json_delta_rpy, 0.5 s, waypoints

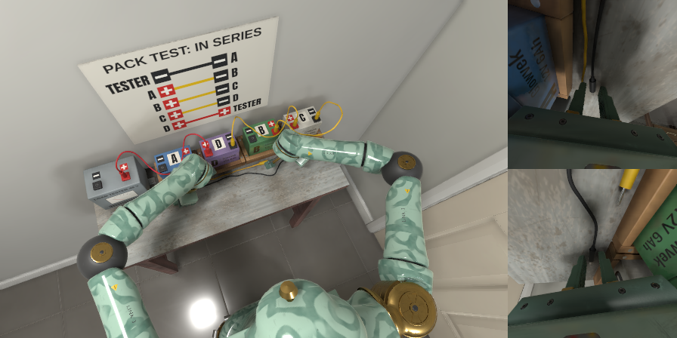R 608 -277 24, 21 -37 -90, 91 40 5, 24. L 599 154 25, 9 42 -90, -100 3 -9, 24. Base. Camera 255 54 922, 36 -17 -92, -36 -93 4

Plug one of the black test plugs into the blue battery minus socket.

{"right": {"position": {"x": 0.0, "y": 0.0, "z": -8.5}, "rotation": {"roll": 0.1, "pitch": -0.1, "yaw": 0.0}}, "left": {"position": {"x": -6.9, "y": -0.2, "z": -10.0}, "rotation": {"roll": 0.0, "pitch": 5.1, "yaw": 0.1}}, "base": {"forward": -0.1, "left": 0.0, "turn_left": 0.0}}
